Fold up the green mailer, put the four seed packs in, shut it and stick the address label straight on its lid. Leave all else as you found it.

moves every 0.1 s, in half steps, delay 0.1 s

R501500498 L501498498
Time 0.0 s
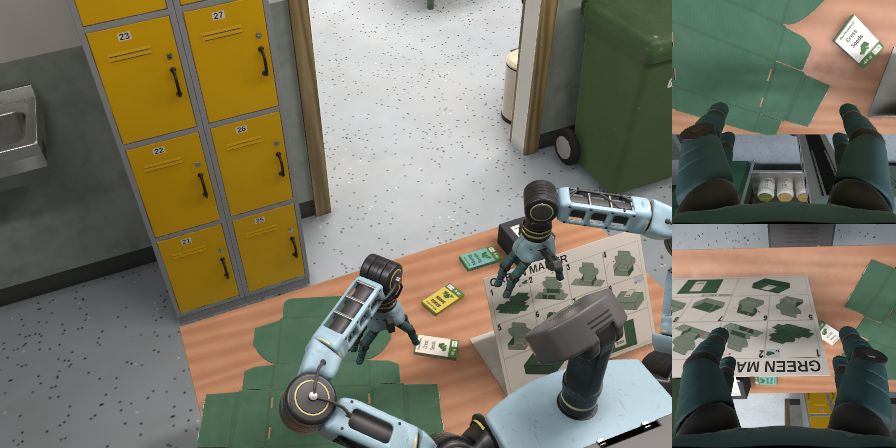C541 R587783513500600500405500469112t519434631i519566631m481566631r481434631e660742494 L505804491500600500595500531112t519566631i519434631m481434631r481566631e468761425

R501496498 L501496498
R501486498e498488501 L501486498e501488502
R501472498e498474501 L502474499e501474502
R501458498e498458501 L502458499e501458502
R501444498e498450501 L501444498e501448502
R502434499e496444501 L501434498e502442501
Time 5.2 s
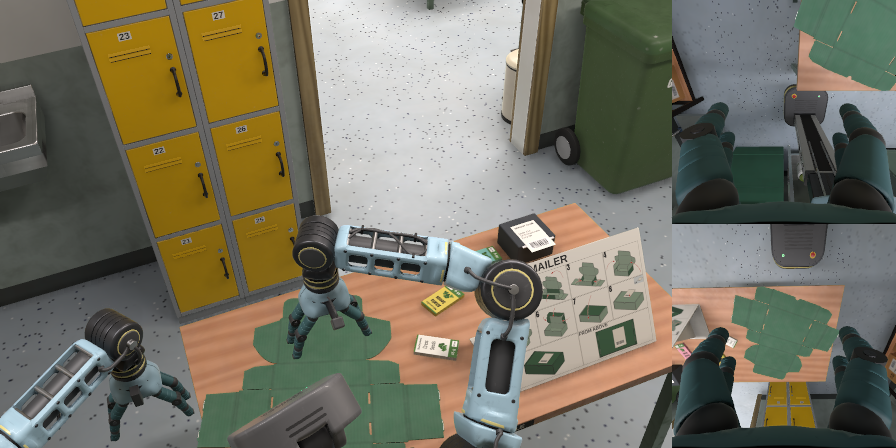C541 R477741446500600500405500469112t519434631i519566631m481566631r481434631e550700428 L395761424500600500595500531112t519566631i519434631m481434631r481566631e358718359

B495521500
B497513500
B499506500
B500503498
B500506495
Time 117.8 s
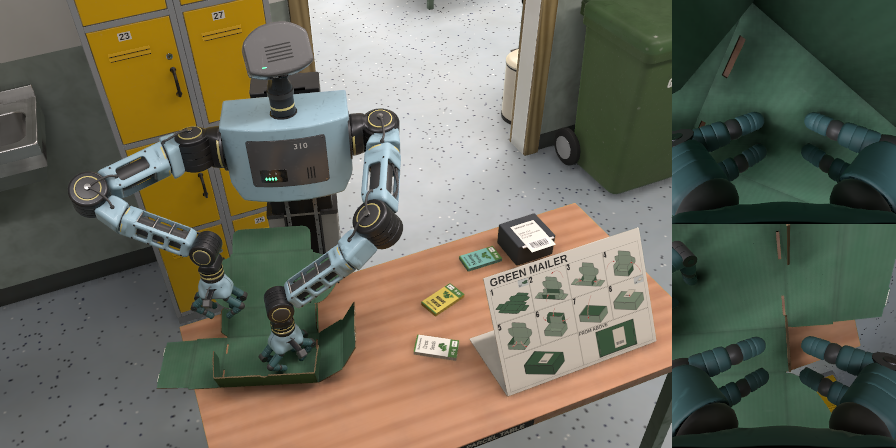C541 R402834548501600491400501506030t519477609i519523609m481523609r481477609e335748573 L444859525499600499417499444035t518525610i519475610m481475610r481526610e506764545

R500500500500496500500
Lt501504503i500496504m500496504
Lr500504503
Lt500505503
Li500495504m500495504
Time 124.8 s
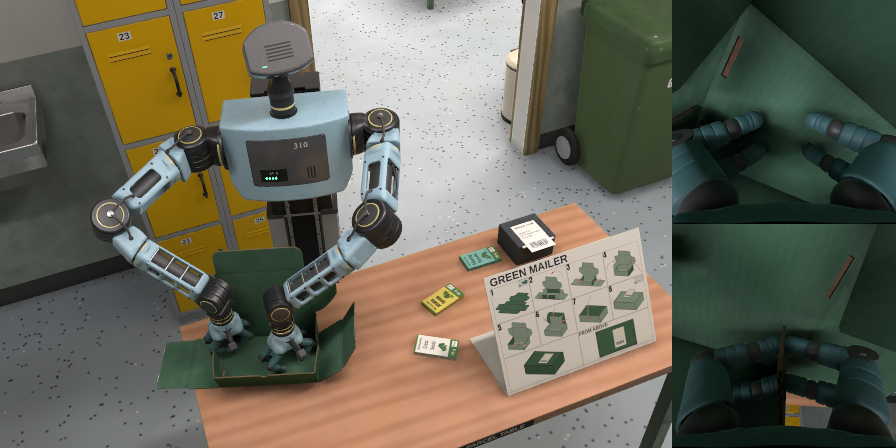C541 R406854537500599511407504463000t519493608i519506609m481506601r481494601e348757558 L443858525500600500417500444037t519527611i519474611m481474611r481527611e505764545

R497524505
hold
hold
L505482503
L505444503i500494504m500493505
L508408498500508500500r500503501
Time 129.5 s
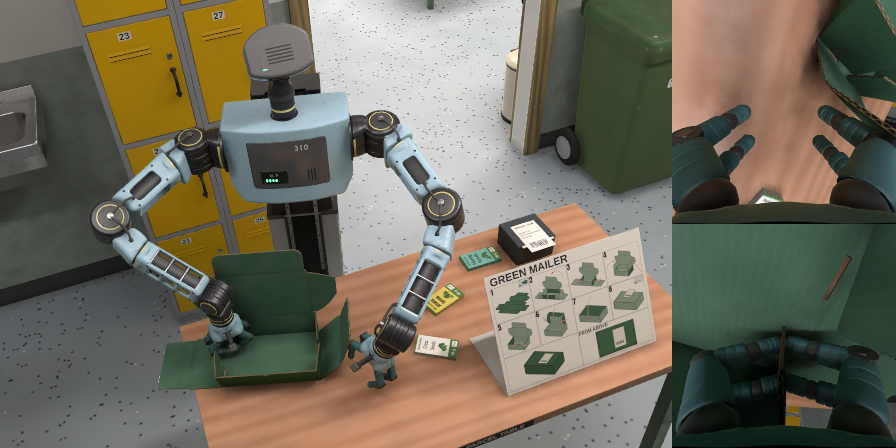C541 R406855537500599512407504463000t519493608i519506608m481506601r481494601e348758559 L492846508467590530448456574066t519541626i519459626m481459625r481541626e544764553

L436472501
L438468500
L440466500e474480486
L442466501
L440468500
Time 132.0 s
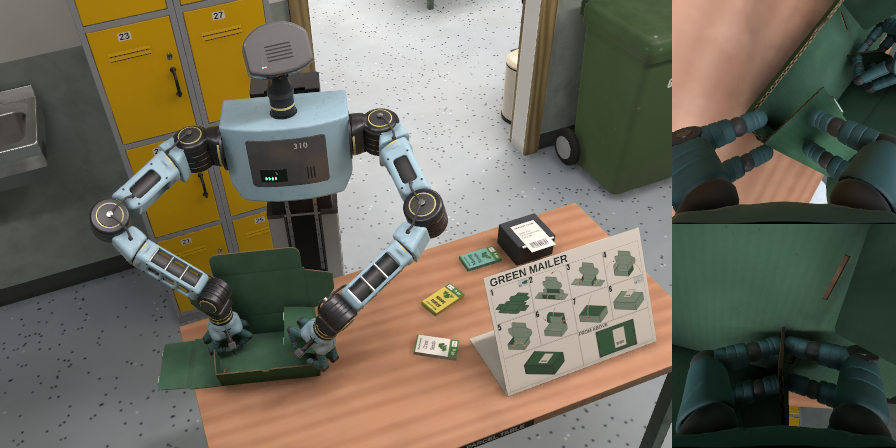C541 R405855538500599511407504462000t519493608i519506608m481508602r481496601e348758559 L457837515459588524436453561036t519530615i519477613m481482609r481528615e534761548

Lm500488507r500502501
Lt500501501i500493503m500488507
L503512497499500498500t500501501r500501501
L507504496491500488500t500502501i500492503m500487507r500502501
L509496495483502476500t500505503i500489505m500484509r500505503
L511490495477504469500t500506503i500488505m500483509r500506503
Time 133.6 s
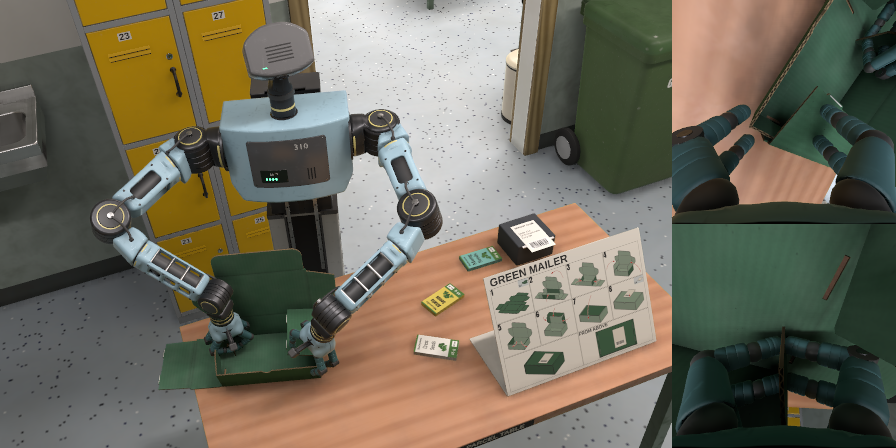C541 R406855537499599511407504463000t519493608i519506608m481507602r481495601e348758559 L459836512467591526444459572070t518545629i519459626m481459626r481541626e530760546

L498502501t500497498
hold
Lt500497498
L498502507500492500500t500497498
L494504518502482501500r500501500
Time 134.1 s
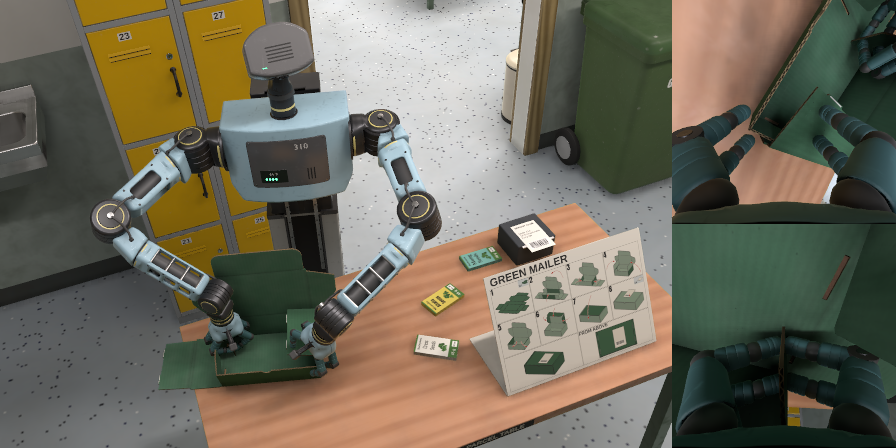C541 R406855537499599511407504463000t519493608i519506608m481507602r481495601e348758559 L459837512465590527445457571068t518543626i519459626m481459626r481541626e530760546

L491504527503474503500t500498499
L488506534505468503500e531492508
L489506530503474503500
L493504520502482501500t500500501
Lt500501501r500500501
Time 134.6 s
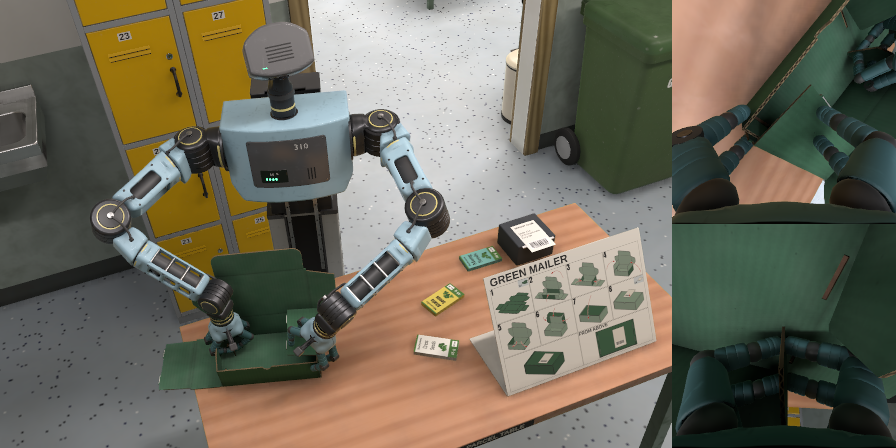C541 R406855537499599511407504463000t519493608i519506608m481507602r481495601e348758559 L457837517460589523435455561065t518540625i519458626m481459626r481541625e535759548

hold
hold
L497504503t500500499r500500499
L499512502498500492500t500498500i500505500m500505500r500496500
L501520504496500486500t500492499i500513499m500513499r500488499
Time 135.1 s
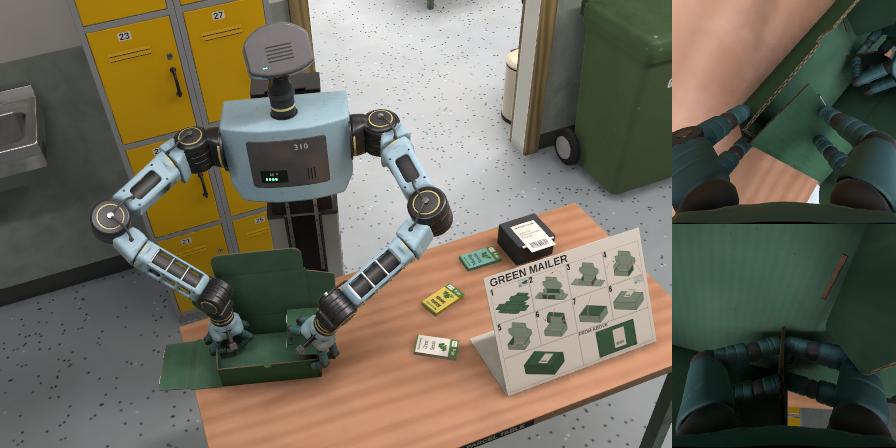C541 R406855537499599511407504463000t519493608i519506608m481507602r481495601e348758559 L457837518458588522433454558066t518541626i519458626m481458626r481541626e536759548

L501526504495502481500t500486498i500522496m500522496r500479497
L503528505494502479500t500487497i500522495m500522495r500477495
L502528506494502479500t500492498i500517496m500517496r500481496
L500528506494500479500t500500501i500507499m500507499r500492498
L498530507492500479500t500499500i500508498m500509498r500492498
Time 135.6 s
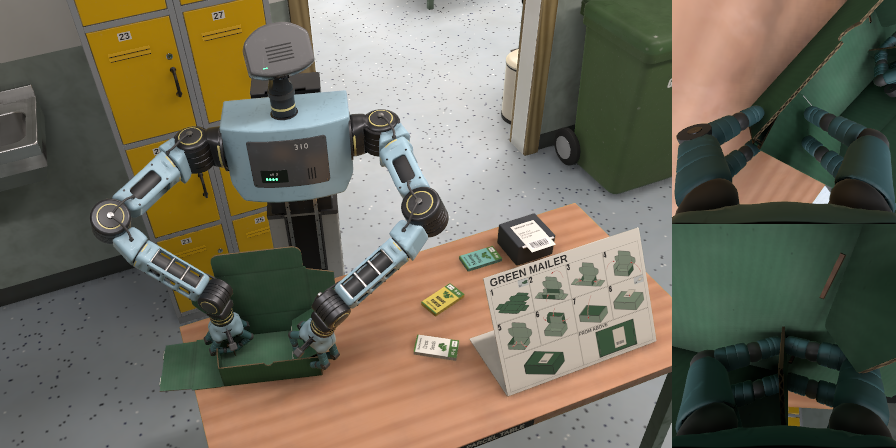C541 R406855537499599511407504463000t519493608i519506608m481507602r481495601e348758559 L459841517469593519428464560036t519527623i519474623m481473623r481526623e532758547

L498532509488500478500t500501500i500503500m500504500r500496499
L498534507480502478500t500496499i500508498m500509498r500492498
L496534507473502478500t500499500i500504500m500504500r500496500
L497534505474502482500t500496499i500509498m500509498r500491498
L499540504479502485500t500499500i500505500m500505500r500494500
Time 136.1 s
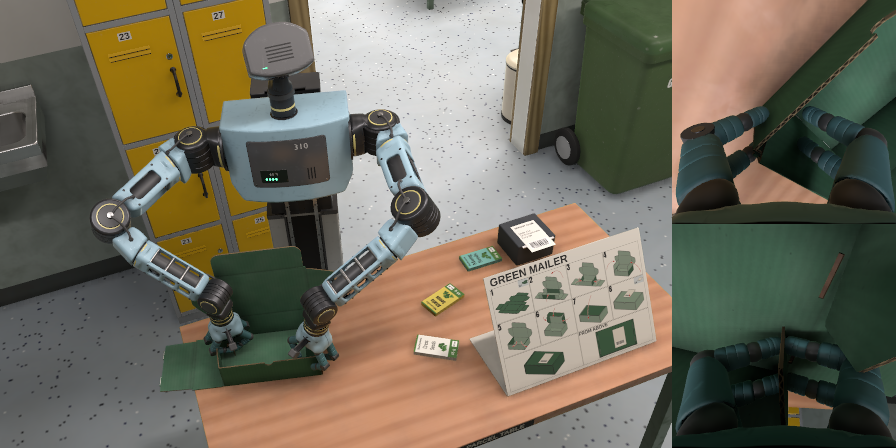C541 R406855538500599511407504463000t519493608i519506608m481507602r481495601e348758559 L459846517484598509424482563031t519525623i519478622m481478622r481522622e527755545

L505544505489502489500t500498499i500508498m500508499r500492498
L510546506495500489500t500501500i500505499m500506500r500494499
L516542506499494488500t500499500i500506499m500507499r500492499
L518538506501488487500t500498500i500507498m500508498r500490498
L515526502501488489500t500497499m500508498r500490497
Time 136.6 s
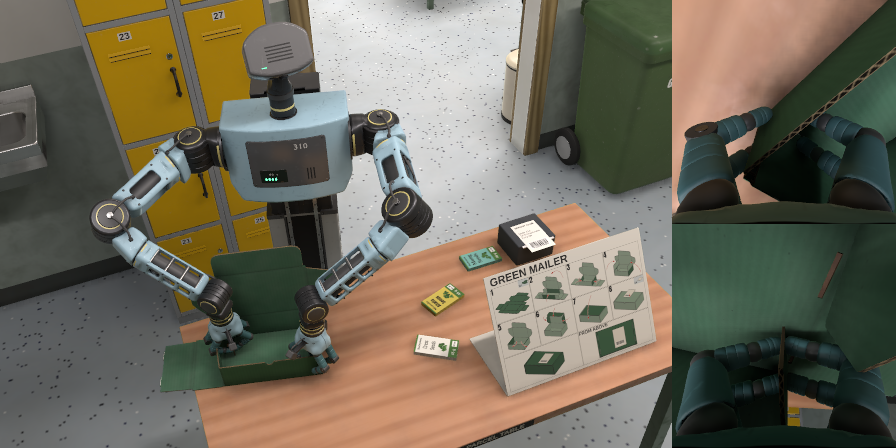C541 R406855537500599511407504463000t519493608i519506608m481507602r481495601e348758559 L460852518493600500423495563026t519524623i519482621m481481622r481521622e522755544

Lt500497496i500505495m500506495r500490494
Lt500508492i500486491m500489491r500509490
Li500482491m500484490r500511489
Lt500506494i500483492m500483490r500511489
Lt500501496i500493497m500492496r500506491
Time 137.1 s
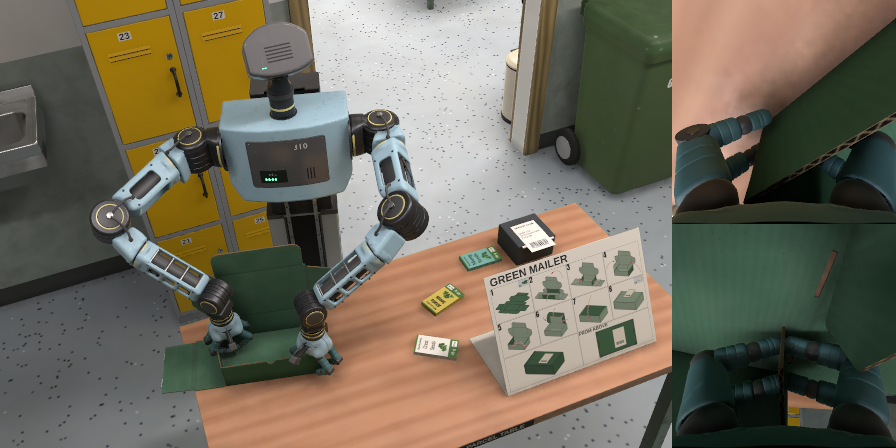C541 R406855537500599511407504463000t519493608i519506608m481507602r481495601e348758559 L462855518498600501419498559033t518527616i519477614m481478614r481526615e520757544

Li500499500m500499500r500504494
Lt500500499
L504500501500498500500t500501501i500498502m500497503r500509499
L508500506499484504500t500501501r500510500
L514500513500470508500t500502501i500498502m500497502r500513502
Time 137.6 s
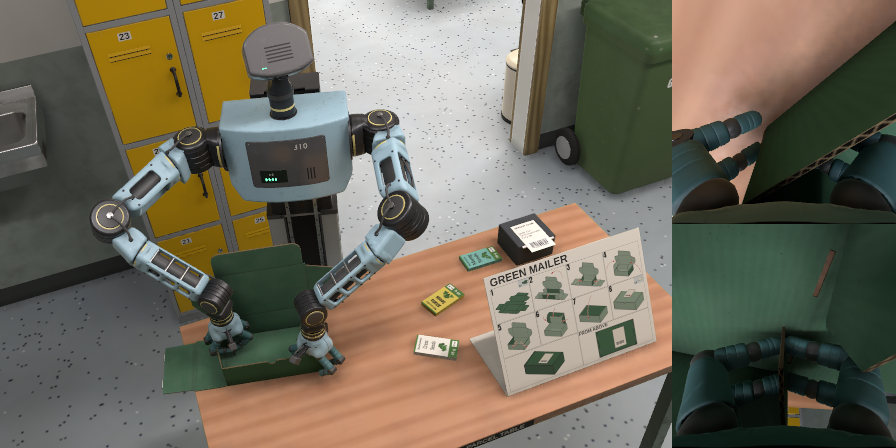C541 R406855537500599511407504463000t519493608i519506608m481507602r481495602e348758559 L462855518498600500419498558040t518528613i519472612m481472612r481525609e520757544

L515500519501458512500t500501501r500513502
L516500521501454512500t500499499i500501499m500501499r500511501
L512502522502454508500r500511500
L508502521502454501500i500501499m500501499r500504499
L505502519503454497500t500497500i500505499m500505499r500495498e495494497
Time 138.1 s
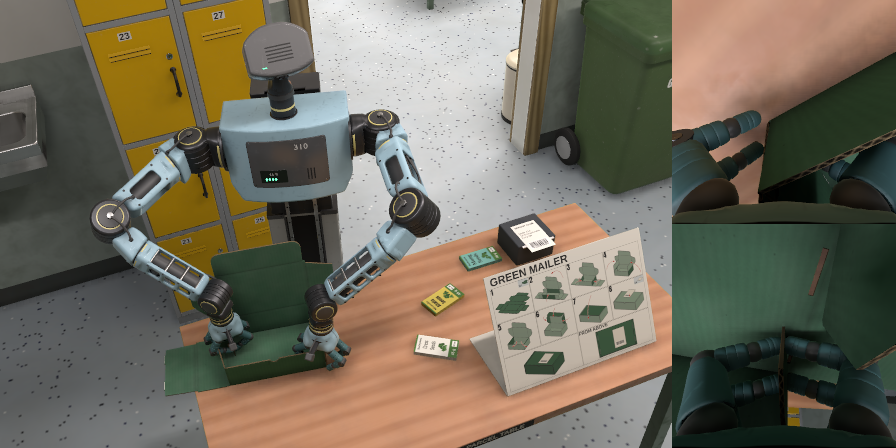C541 R406855537500599511407504463000t519493608i519506608m481507602r481495602e348758559 L465855521491600499406492532040t519528612i519472612m481472612r481527611e527756545

L501500520504454493500t500494498i500510496m500511496r500489495e493492498
L500500516502462493500t500490496i500516493m500516493r500484492e489494497
L499500513502472493500t500489495i500516492m500516492r500484491
L501500510502480493500t500492496i500512494m500510495r500488493
L500500508502482493500t500488492i500515490m500509493r500487493
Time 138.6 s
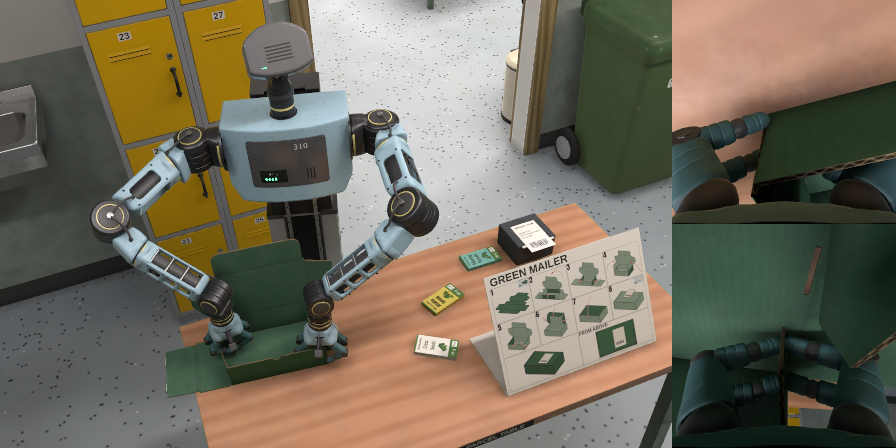C541 R406855537500599511407504463000t519493608i519506608m481507602r481495602e348758558 L465856525496600499400496506027t519523611i519480610m481485607r481516606e526755545

L498500507502480493500t500490493i500512492m500505495r500492496
L495500505502478493500t500496499i500502499m500499502r500503503
L495500505500476494500t500495497i500509495m500505498r500498500
L495500505500478494500t500491494i500516490m500511493r500492495
L495502505501484496500t500487492i500520486m500516489r500487491
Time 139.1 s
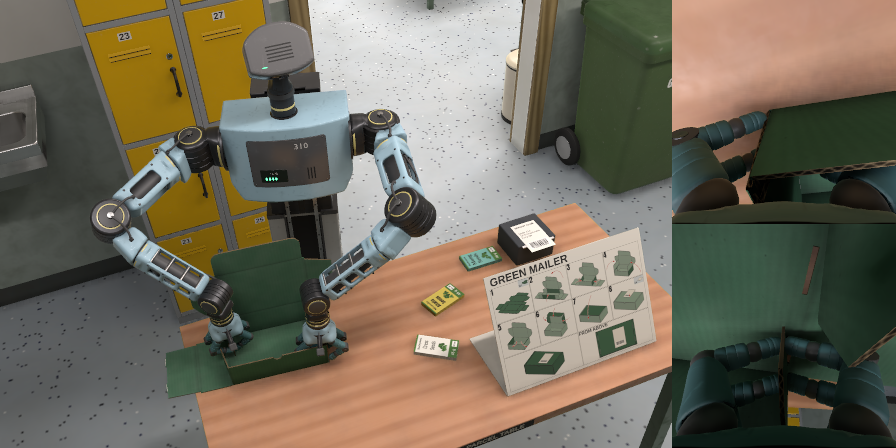C541 R406855537499599511407504463000t519493608i519506608m481507602r481495602e348758558 L466856527500600500400500494028t519522609i519478611m481484609r481514607e524755544

Lt500489493
Lt500493495i500515489m500513491r500492493
Lt500496497i500512492m500510494r500495496
Lt500498499i500509495m500507496r500498498
Lt500499500i500506497m500505498r500500499
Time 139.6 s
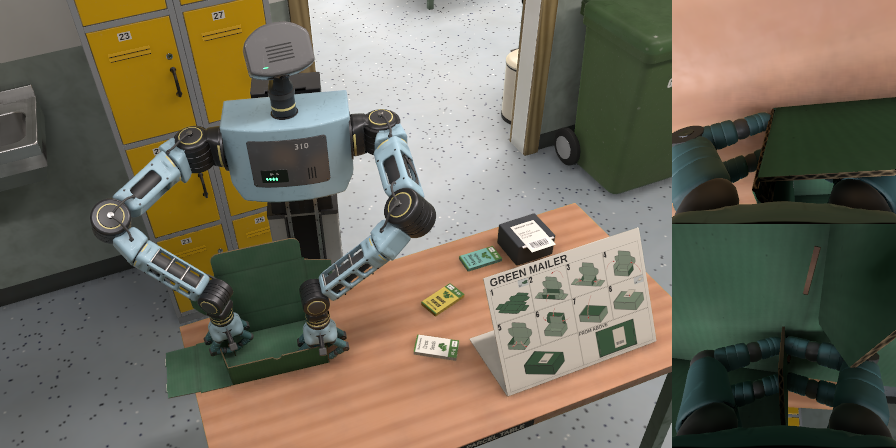C541 R406855537499599511407504462000t519493608i519506608m481507602r481495602e348758559 L466856527501600500401501490018t518517607i519482608m481486607r481510606e524755544

L493498496499498498500t500501500i500505497m500503498r500501500
L497496488501500496500i500504497m500503498
L499498480498502494500t500499500i500505497m500504498
L497498474495504495500t500497499i500508495m500507496r500496498
L495498472491506498500t500494497i500511493m500511493r500492495
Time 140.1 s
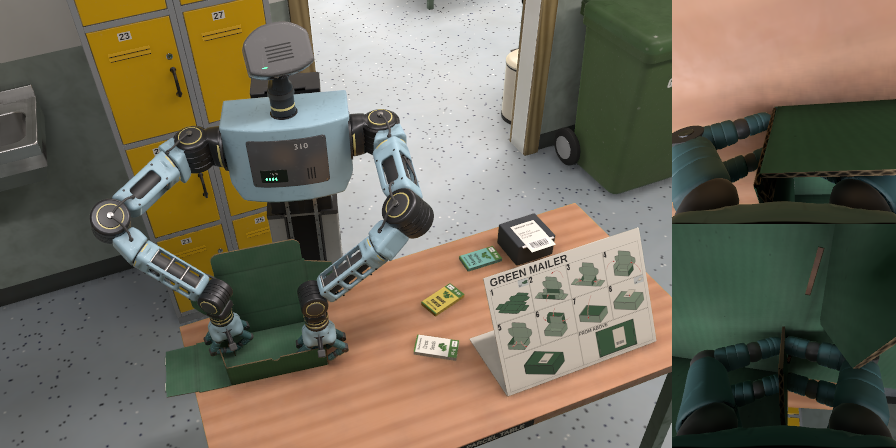C541 R406855537500599511407504463000t519493608i519506608m481507602r481495602e348758559 L466856525503600500401503490020t518519608i519483608m481486608r481513607e523755544

L492498471490506503500t500493496i500511492m500511492r500491494
L488498472490508503500t500493495i500512491m500511491r500490493
L485498473493510504500i500510492
L486498479494508502500t500495496i500509493m500509494r500493495
Lt500496497i500507494m500508495r500494496
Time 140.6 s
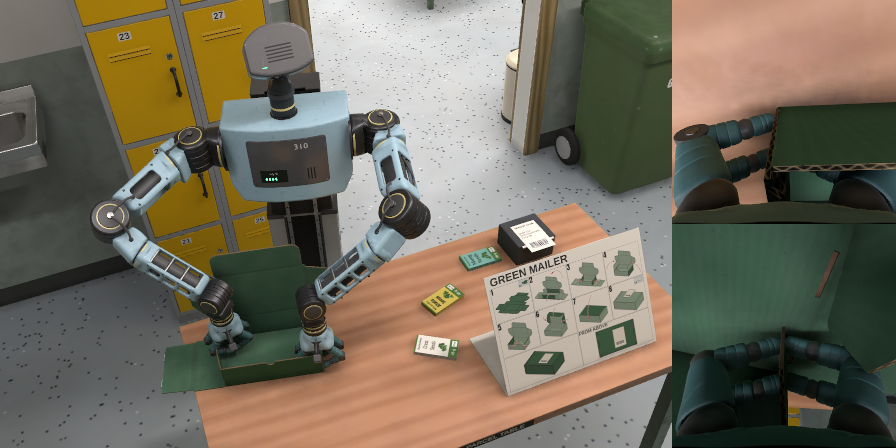C541 R406855537500599511407504463000t519493608i519506608m481507602r481495602e348758559 L464856519502600495400502497013t518516607i519487607m481489606r481510605e521756544

L495498495496500501500i500506495m500507496r500495497
Lt500497498m500506496r500496497
L496498501i500505496m500506497
Lm500505497
Lt500496497i500507494m500508495r500494496
L499500504t500493494i500512489m500512490r500490491
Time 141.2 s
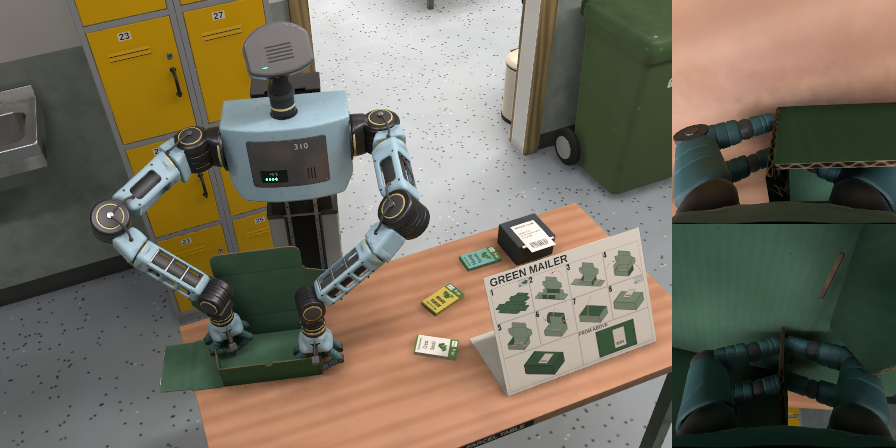C541 R406855537500599511407504463000t519493608i519506608m481507602r481495602e348758559 L464856518501600494400501498013t518516607i519487607m481489606r481510606e520756544

L500500506498496501500t500492494i500513489m500513490r500489491
L500500508498494501500
L500498508498492499500
L500498508
L500498508499494498500i500511490
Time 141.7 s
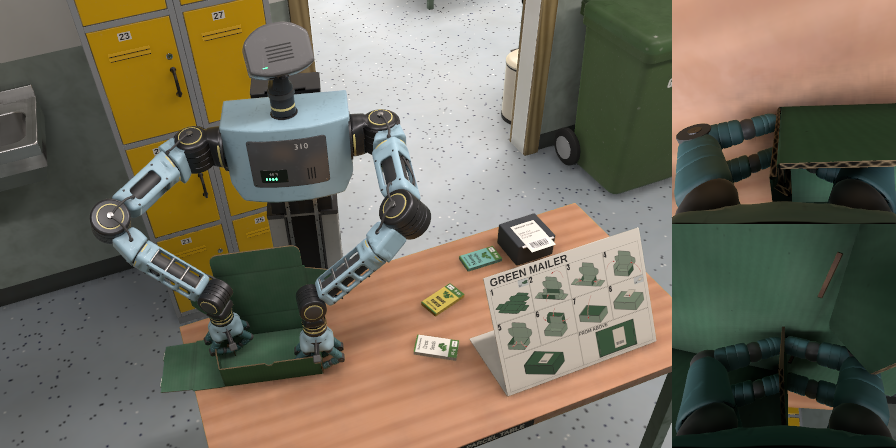C541 R406855537500599511407504463000t519493608i519506608m481507602r481495602e348758559 L464856519501600494400501495009t518514606i519489606m481490605r481510605e521756544

hold
hold
hold
R497514505t500509492i500487487m500487495r500511496 L499504502
R497510505t500510491i500485486m500486494 L499508502498496501500
Rr500512495 L499512502
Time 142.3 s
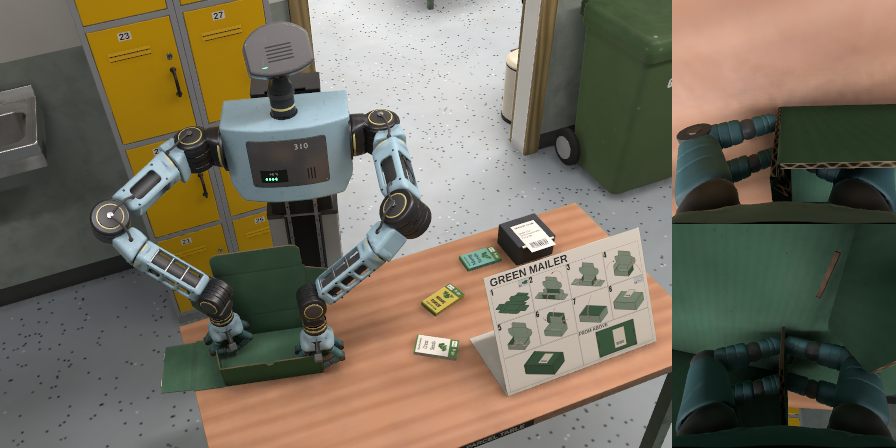C541 R406855537500599511407504463000t519493608i519506608m481507602r481495602e348758559 L465856519501600494400501494009t518514606i519489606m481490605r481510605e521755544

Ri500485485m500485494 L501512504
L501516504499496498500
L501520504
R499510504 L503524505499496498500
L503526505
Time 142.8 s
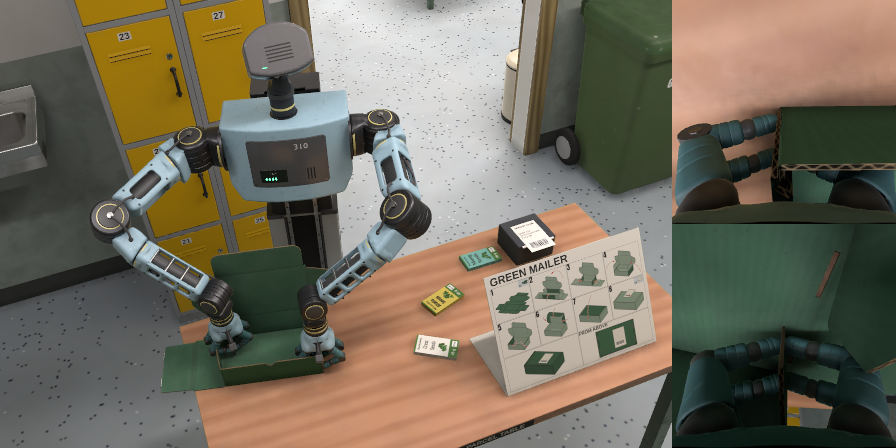C541 R406855537499599511407504463000t519493608i519506608m481507603r481495602e348758558 L465857519501600494400500493008t518513606i519489606m481490605r481509605e522756544

L503526505
hold
hold
hold
L503528505t500497496i500508494m500509494r500491494
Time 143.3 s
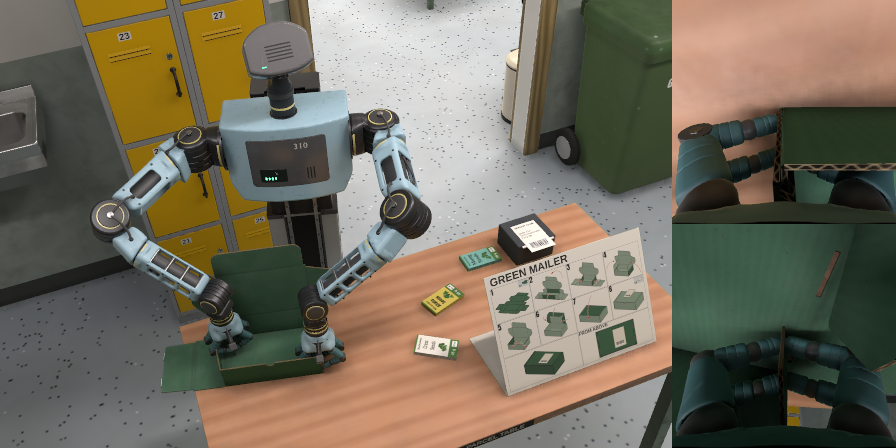C541 R406854537499599511407504463000t519493608i519506608m481507603r481495602e348758558 L465857519501600494400500492007t518513606i519490605m481491604r481510604e522756544

L505530505t500498498i500505496m500507496r500493496
Lt500500498i500503497m500505497r500495497
Rm500485492 Lt500501499i500502498m500504498r500496498
Li500501499m500503499r500496499
Lm500503500r500497500
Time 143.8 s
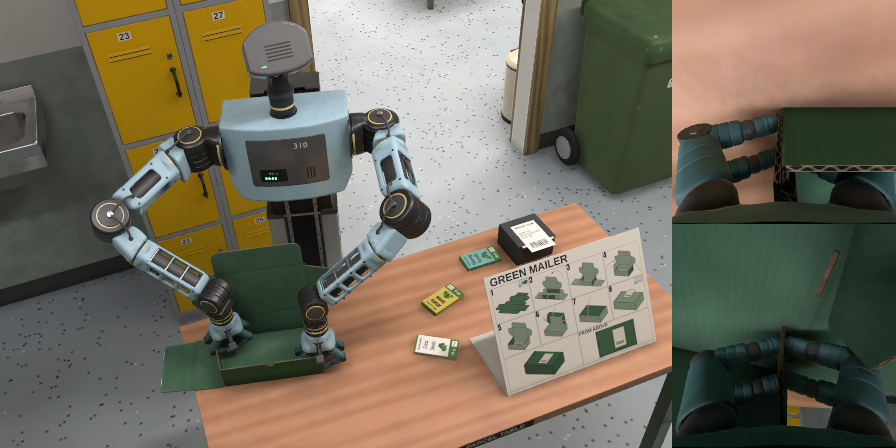C541 R406854537500599511407504463000t519493608i519506608m481507603r481495602e348758558 L465857520501600494400500492007t518513606i519490605m481491604r481511604e522757544

Lt500501500i500501500m500502500
Li500500499
Lt500502500i500499500m500502500r500498500
hold
hold
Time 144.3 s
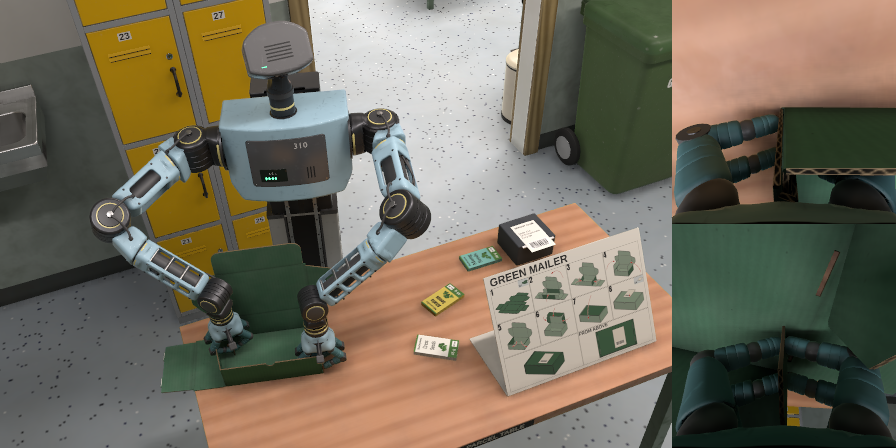C541 R406854537500599510407504463000t519493608i519506608m481507603r481495602e348758558 L465857520501600494400500491009t518514606i519489604m481490604r481511605e522757544

L505530505t500499499i500503499m500504499r500495498
L507532504t500494495i500509493m500510493r500489492
Lt500490492i500514488m500515488r500484487
Lt500491492m500515488r500484487
Li500512490
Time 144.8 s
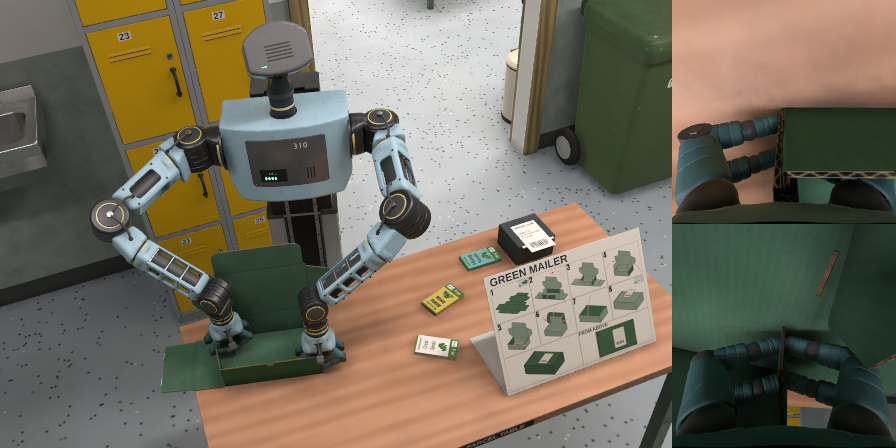C541 R406854537500599510407504463000t519493608i519506608m481507603r481495602e348758558 L465857520501600495400500491005t518512606i519491603m481491604r481511604e522757544

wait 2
L507532502t500496495i500509493m500511492r500487490
Rt500510492i500485486m500485491r500513493 L507534502t500499497i500505496m500508495r500490494
Lt500500498i500503498m500506497r500493496
Lt500501499i500502499m500504498r500494497
Lt500501499i500501500m500503499r500495498
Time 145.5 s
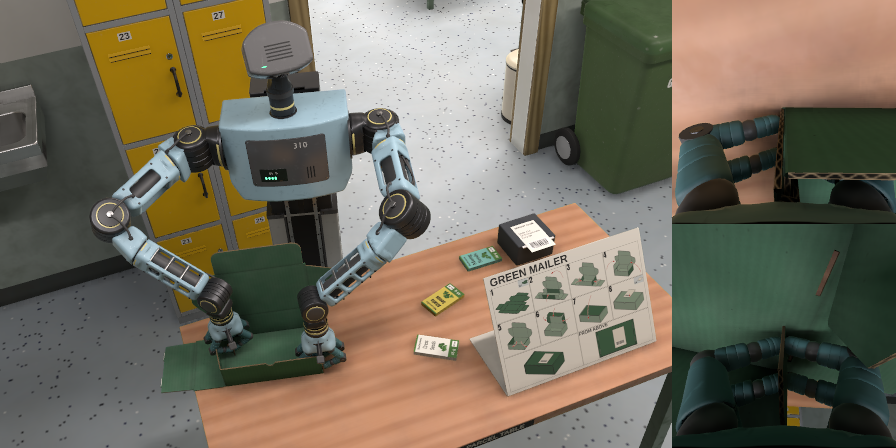C541 R406854537500599510407503463000t519493608i519506608m481507603r481495602e348758558 L465857520501600495400501491005t518512606i519491604m481491604r481511605e522757544

Lt500501499i500500501m500502499r500496498
Lt500502500m500502500r500496499
Li500499500
Li500499500m500502500r500497499
Lm500501500
L504530501
L501524496496504499500t500502500
L497518490496506499500i500500501
L494512485496508499500
